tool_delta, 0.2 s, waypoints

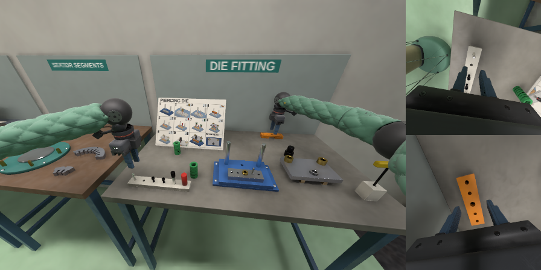R 478 418 813, 0 100 0, -13 0 -99, 60. L -275 357 417, 1 100 0, 12 0 99, 28. Base. Camera 474, 0 49 87, 100 0 0

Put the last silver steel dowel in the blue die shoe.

R500500500 L519497518500500500500
